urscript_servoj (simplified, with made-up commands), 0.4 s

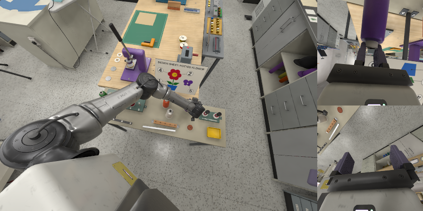R joints 132 71 -113 123 -69 98 -129, 384 -347 603, 0 0 -100, 0 -100 0, 94. L joints 63 8 -104 71 27 -77 112, 597 42 181, 59 30 -75, -46 89 0, 23. Torso joints 670. Base. Head 39 69. Camera 203 35 895, 28 23 -93, 63 -77 0
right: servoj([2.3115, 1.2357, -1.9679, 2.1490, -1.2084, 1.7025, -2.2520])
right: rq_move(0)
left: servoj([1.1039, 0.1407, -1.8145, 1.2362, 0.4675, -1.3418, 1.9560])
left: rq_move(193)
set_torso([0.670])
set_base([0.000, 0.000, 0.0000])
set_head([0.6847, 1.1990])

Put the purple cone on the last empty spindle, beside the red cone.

right: servoj([2.3125, 1.2344, -1.9673, 2.1478, -1.2070, 1.7041, -2.2517])
left: servoj([1.1809, 0.3135, -1.7932, 1.6956, 0.4905, -1.6076, 2.0455])
left: rq_move(205)
set_torso([0.669])
set_base([0.000, 0.000, -0.0001])
